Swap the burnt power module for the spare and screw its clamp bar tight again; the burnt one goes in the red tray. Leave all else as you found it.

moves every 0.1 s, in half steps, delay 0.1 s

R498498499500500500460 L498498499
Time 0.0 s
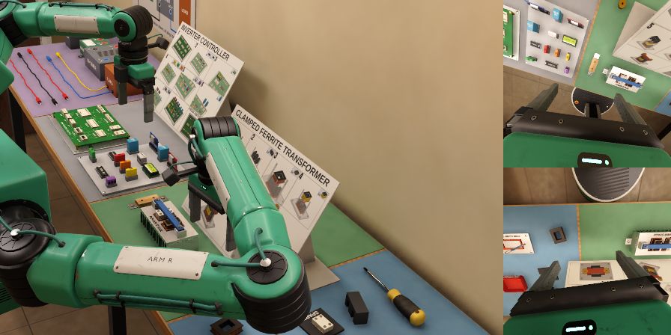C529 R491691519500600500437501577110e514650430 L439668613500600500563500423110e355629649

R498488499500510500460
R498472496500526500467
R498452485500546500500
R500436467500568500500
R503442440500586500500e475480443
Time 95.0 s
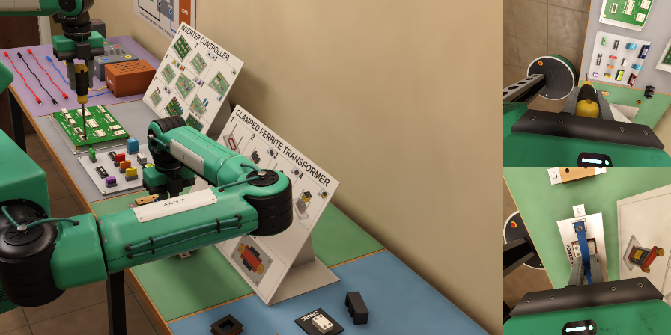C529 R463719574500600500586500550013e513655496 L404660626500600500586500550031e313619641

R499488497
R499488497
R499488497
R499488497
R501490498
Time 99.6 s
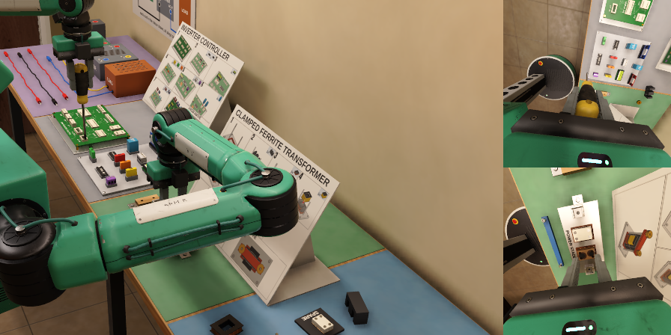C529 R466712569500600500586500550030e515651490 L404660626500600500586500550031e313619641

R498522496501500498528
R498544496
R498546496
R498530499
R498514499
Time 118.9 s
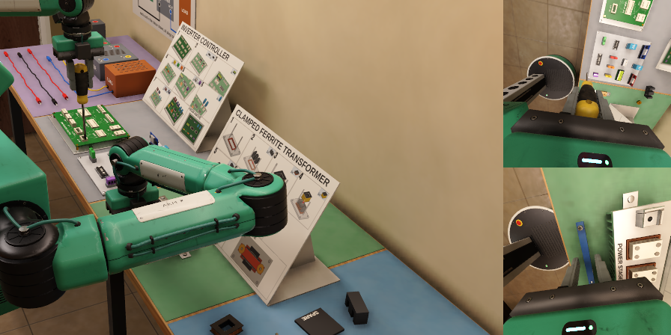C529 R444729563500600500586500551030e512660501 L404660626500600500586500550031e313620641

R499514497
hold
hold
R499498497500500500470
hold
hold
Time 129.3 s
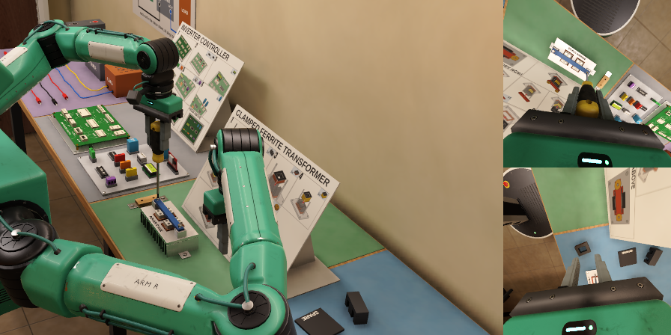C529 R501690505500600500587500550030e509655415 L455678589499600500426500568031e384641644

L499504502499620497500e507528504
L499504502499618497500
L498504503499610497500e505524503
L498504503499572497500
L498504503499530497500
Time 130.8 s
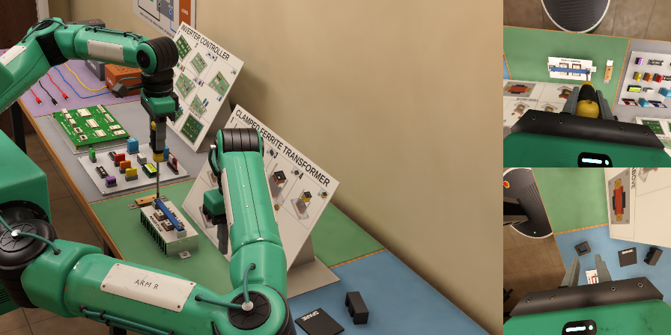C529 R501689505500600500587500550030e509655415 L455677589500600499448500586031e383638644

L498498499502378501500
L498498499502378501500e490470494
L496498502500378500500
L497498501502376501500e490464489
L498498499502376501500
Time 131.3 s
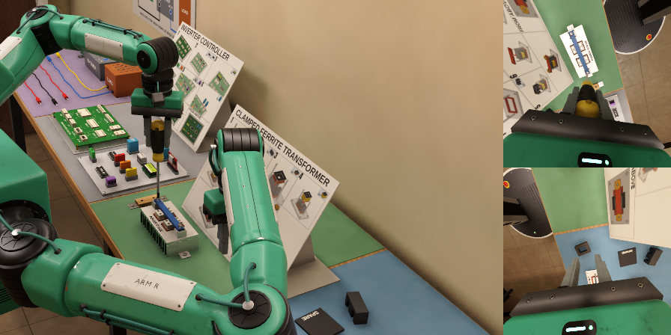C529 R501689505500600500587500550030e509655415 L455677589500600500400500493031e380630642

L498496499502376501500e497482493
L494498501500378500500
L494498501500378500500e492474490
L494498501500376500500
L498496499502376501500e493462481
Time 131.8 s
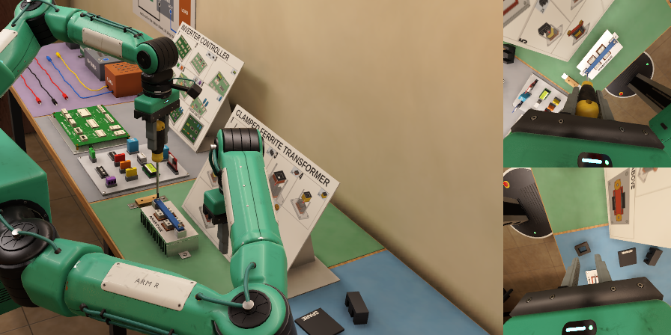C529 R501689506500600500587500550030e509655415 L455677589500600500461500408031e378623640

L497498501500376500500
L497498501500378500500e492460479
L494498501500376500500
L498498499502376501500e496458473
L498498499502376501500
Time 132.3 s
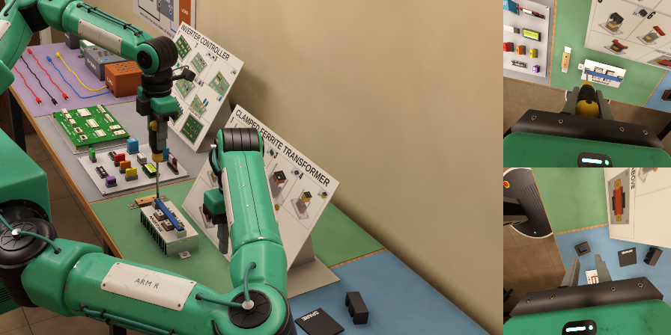C529 R501689505500600500587500550030e509655415 L455677588500600500565500424031e376613635

L497498501500386500500e495460471
L497502501500426500500
L497506501500478500500
L500506500500544500500
L499504502498594499500e509540527
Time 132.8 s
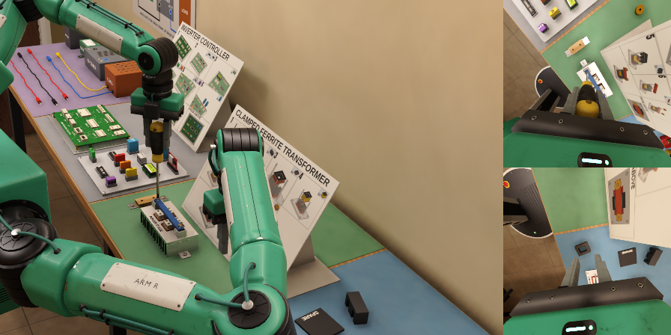C529 R501689505500600500587500550030e509655415 L455678588499600500597501476031e375605630

L498504503497620498500
L494504501498626496500e507548530
L496504500499626497500
L496504500499626497500e512542522
L497504501498626499500
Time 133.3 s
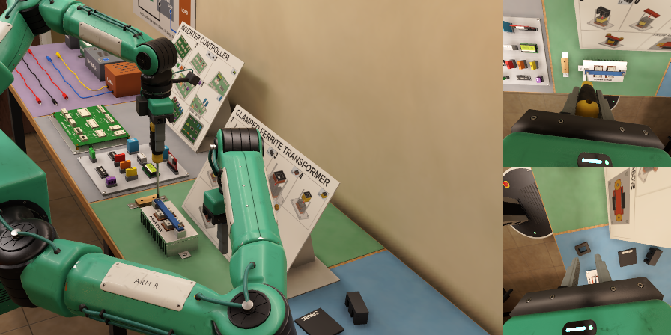C529 R501689505500600500587500550030e509655415 L455678588500600500528500404031e376615636

L497504501498626499500e514544519
L497504501498626499500
L497504501498626499500e515542514
L497504501498626499500e511534512
L497504501498626499500e509526508
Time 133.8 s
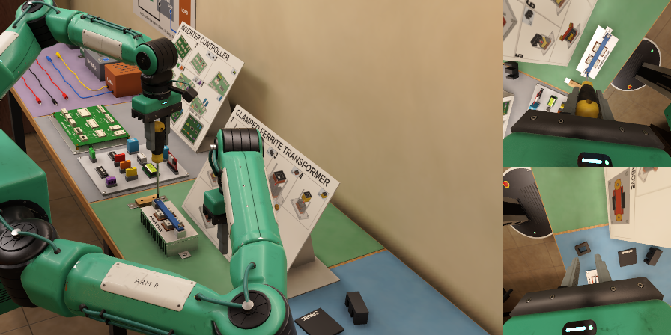C529 R501690505500600500587500550030e509655415 L455678589500600500427500432031e379625641

L497504501498626499500e510526506
L497504501498626499500
L497504501498626499500e512538510
L497504501498626499500
L497504501498626499500e512536508
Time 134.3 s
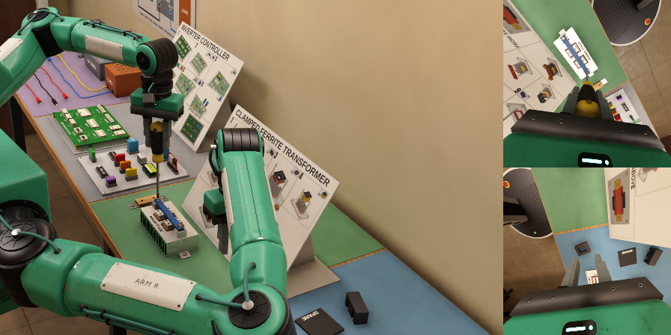C529 R501689505500600500587500550030e509655415 L455678589500600500406500535031e381632643

L497504501498626499500
L497504501498624499500e510534506
L497504501498626499500
L497504501498626499500e507532507
L497504501498618499500
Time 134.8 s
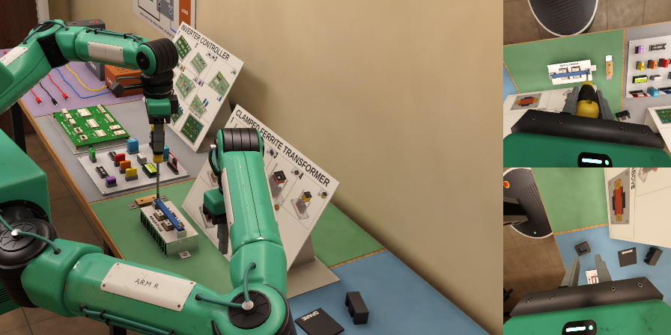C529 R501689505500600500587500550030e509655415 L455678588500600500489500599031e384640644

L497504501498576499500
L496504502498532499500
hold
hold
L497498501
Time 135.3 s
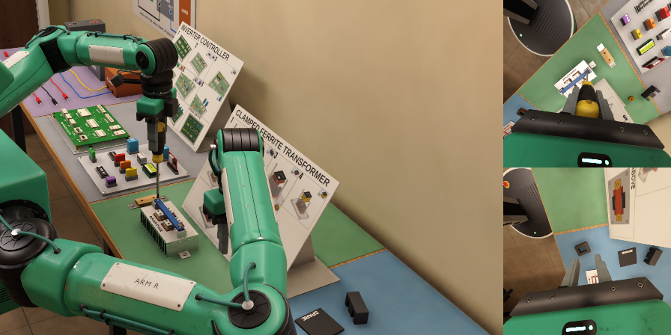C529 R501689505500600500587500550030e509655415 L455678589500600500533500594031e384643645

L497494501500494500500
L497492501500452500500e498484496
L497494501500406500500e493474496
L498498499502382501500
L498498499502378501500e494474494
L498498499502378501500
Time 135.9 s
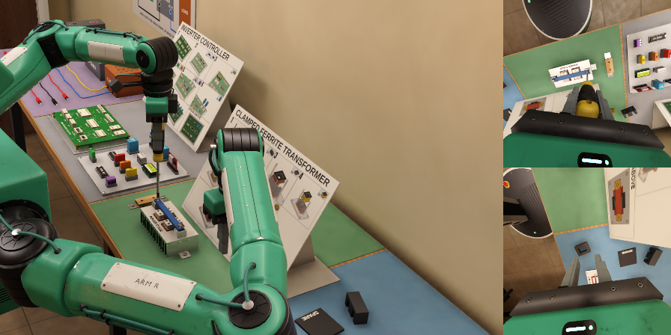C529 R501689505500600500587500550030e509655415 L455677589500600500479500598031e383639644

L496498502500376500500e490470494
L496498502500376500500
L497498501502376501500e491468492
L497498498502378501500
L498498499502378501500e492468490
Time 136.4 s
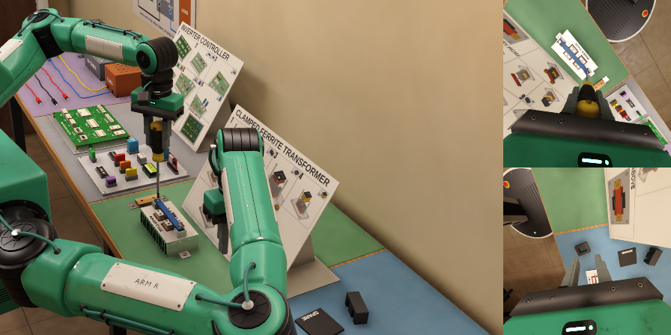C529 R501689505500600500587500550030e509655415 L455678589500600500403500525031e381632643

L497498501500376500500
L496496502500376500500e491466487
L494498501500376500500
L498498499502378501500e492462483
L498498499502378501500
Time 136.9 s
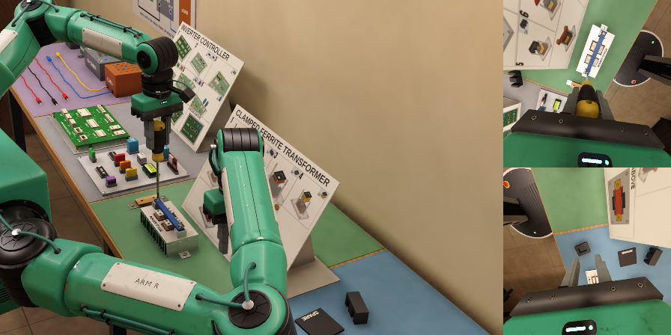C529 R501689505500600500587500550030e509655415 L455678589500600500434500425031e378623640

L497496501500376500500e491460480
L497498501500376500500
L494498501500376500500e492462479
L494498501500376500500
L496496502500378500500e492458471
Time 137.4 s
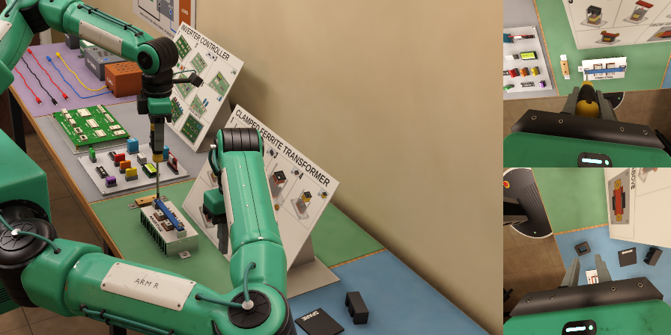C529 R501689505500600500587500550030e509655415 L455678589500600500537500407031e376613635

L497498501500378500500
L498498499502384501500e497458465
L498504499502426501500
L499506502500478500500
L498506503498544499500
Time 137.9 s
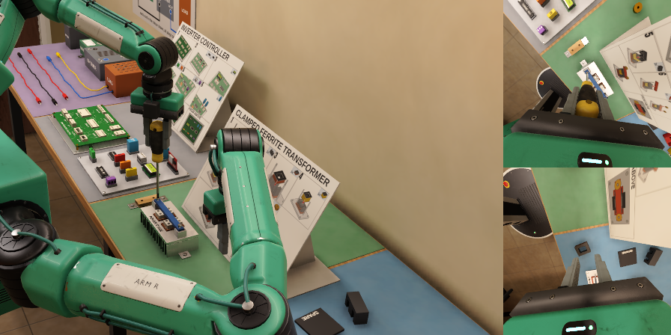C529 R501690505500600500587500550030e509655415 L455678588499600500597500475031e374603627

L494504501499594497500e508536529
L496504500499620497500
L500504500500626500500e514546530
L498504499500626500500
L499504502498626499500e512546526
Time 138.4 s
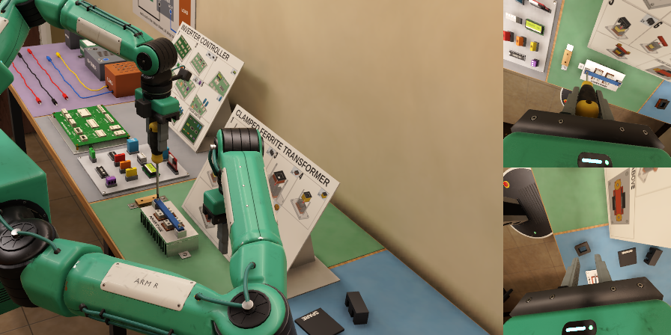C529 R501689505500600500587500550030e509655415 L455678588500600500557500418031e375610633

L497504501498626499500
L497504501498626499500e512546522
L497504501498626499500
L497504501498626499500e510540518
L497504501498626499500
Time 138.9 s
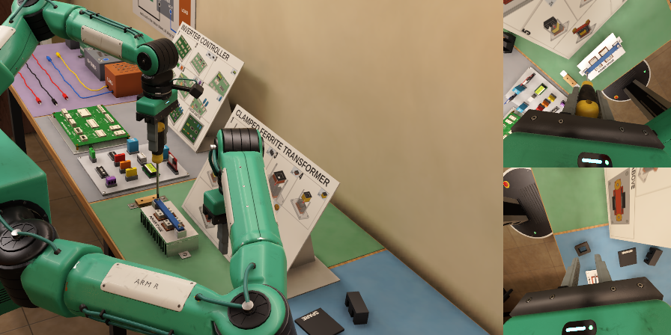C529 R501690505500600500587500550030e509655415 L455678588500600500453500412031e378621639

L497504501498626499500e511540516
L497504501498626499500
L497504501498626499500e511540512
L497504501498626499500
L497504501498626499500e511536509
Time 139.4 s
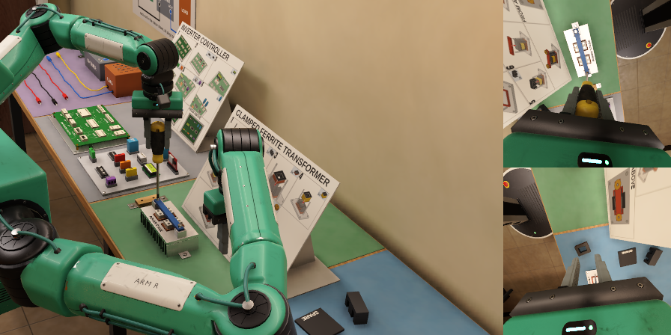C529 R501690505500600500587500550030e509655415 L455678588500600500400500502031e381630642

L497504501498626499500
L497504501498626499500e508534510
L497504501498626499500
L497504501498626499500e507534507
L497504501498626499500
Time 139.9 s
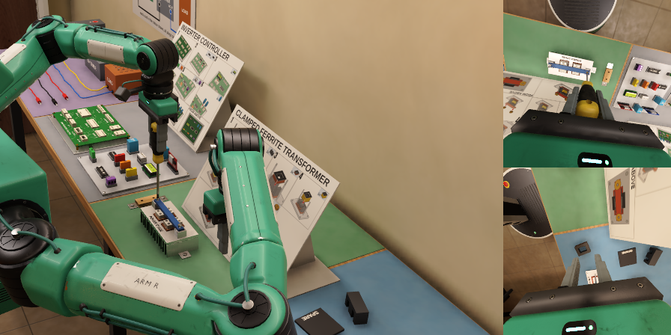C529 R501689505500600500587500550030e509655415 L455678588499600500457499590031e383638644

L497504501498618499500e505532508
L496504502498578499500
hold
hold
hold
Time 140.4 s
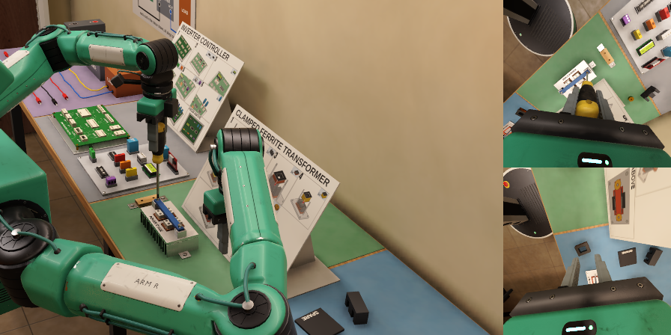C529 R501689505500600500587500550030e509655415 L455678589500600500532500595031e384643645

L497498501500502500500
L497494501500494500500
L497492501500452500500
L497494501500406500500e492478497
L497498501500382500500
L498498499502378501500e492470495
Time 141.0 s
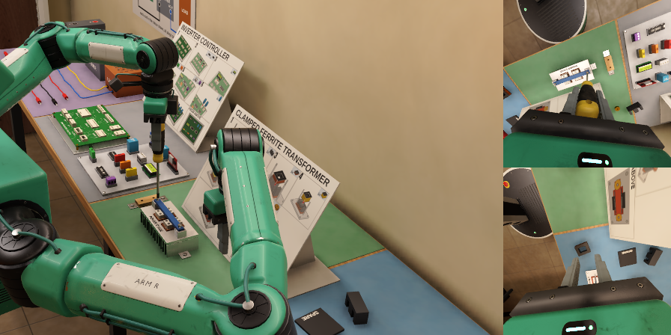C529 R501690505500600500587500550030e509655415 L455678589500600500489500599031e384641645

L498498499502378501500
L497496501502378501500e492470495
L496498502500378500500
L496498502500376500500e488468492
L498498499502376501500
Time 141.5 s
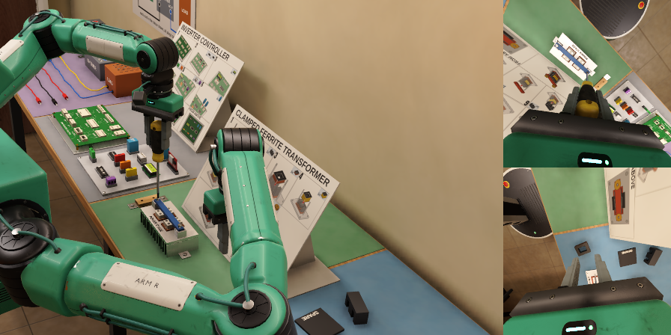C529 R501689505500600500587500550030e509655415 L455678589500600500407500536031e381633643

L498496499502376501500e493466488
L498498499502376501500
L496498502500376500500e489466488
L494498501500378500500
L494498501500378500500e491464485
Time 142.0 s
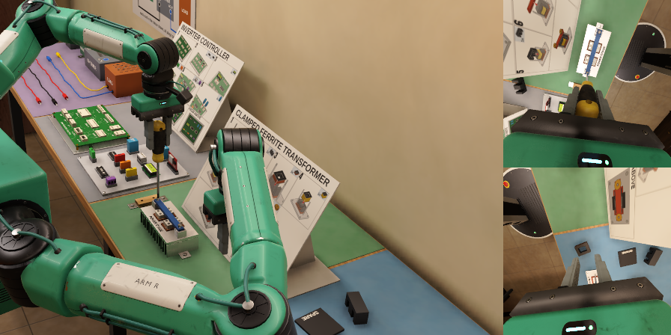C529 R501690505500600500587500550030e509655415 L456678589500600500419500441031e379624640

L498498499502376501500
L498498499502376501500e494462480
L497498501500378500500
L496498502500378500500e491460477
L494498501500376500500
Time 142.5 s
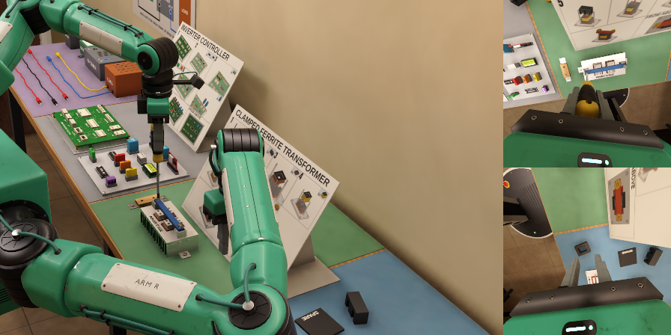C529 R501690505500600500587500550030e509655415 L455678588500600500526500403031e376615636

L498496499502376501500e493456470
L498498499502376501500
L497498501500384500500e494458468
L497504501500426500500
L496506500501480498500
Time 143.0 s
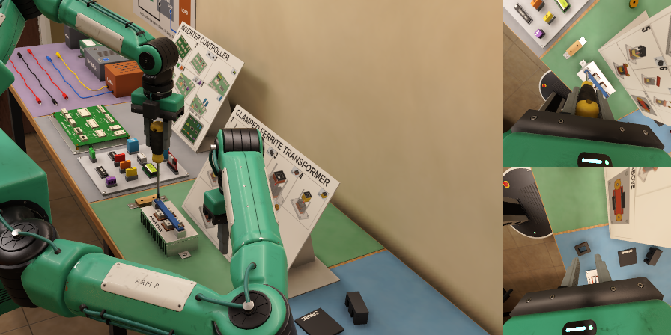C529 R501689505500600500587500550030e509655415 L455678588500600499597500475031e374604628

L496506500501544498500
L498504503498594499500e508540529
L500504504497620501500
L497504501498626499500e512550534
L496504500499626497500
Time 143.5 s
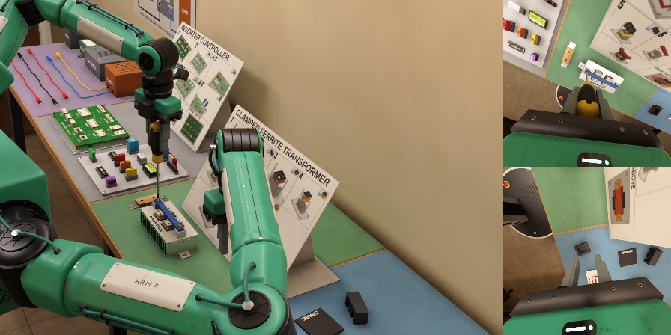C529 R501690505500600500587500550030e509655415 L455678588499600500566500425031e375608632

L496504500499626497500e512546526
L499504502498626499500
L499504502498626499500e515546521
L499504502498626499500
L497504501498626499500e513542518
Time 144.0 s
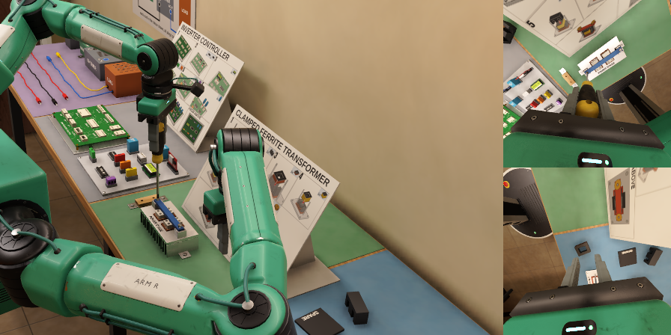C529 R501689505500600500587500550030e509655415 L455678588500600500463500407031e377619638

L497504501498626499500
L498504499498626499500e512540515
L498504499498626499500
L498504499498626499500e509536513
L496504502497626498500
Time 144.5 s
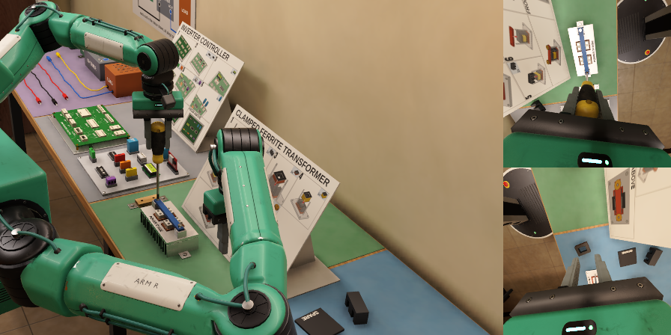C529 R501689505500600500587500550030e509655415 L455678588499600500400499491031e380628642

L496504502497626498500e507538512
L497504501498626499500
L497504501498626499500e512536508
L497504501498626499500
L497504501498626499500e510534506
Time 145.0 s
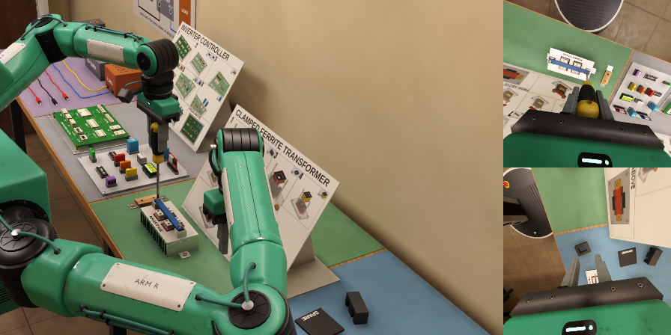C529 R501689505500600500587500550030e509655415 L455678589499600500447500585031e383636644

L497504501498626499500
L497504501498618499500e506528506
L497504501498576499500
L496504502498532499500
hold
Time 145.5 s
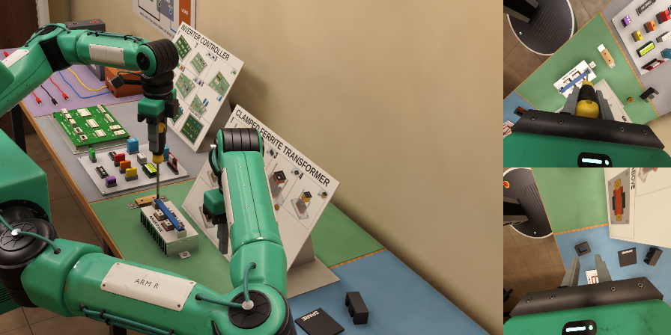C529 R501689505500600500587500550030e509655415 L455678589499600500532500595031e384642645

hold
L497498501
L497494501500494500500
L497492501500452500500
L497494501500406500500e495480497
L498498499502382501500
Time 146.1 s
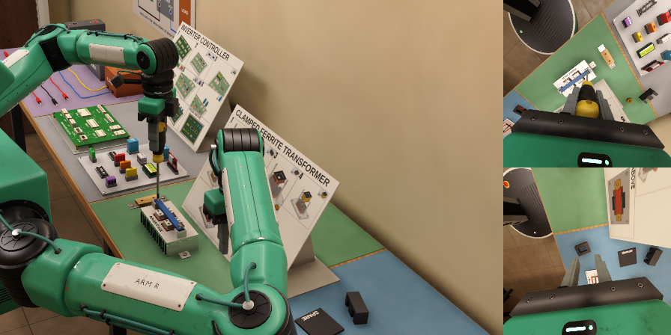C529 R501690505500600500587500550030e509655415 L455678589500600500520500598031e384642645

L497498501502378501500e492472495
L498498499502378501500
L496498502500378500500e490470494
L496498502500376500500
L497498501502376501500e491468492
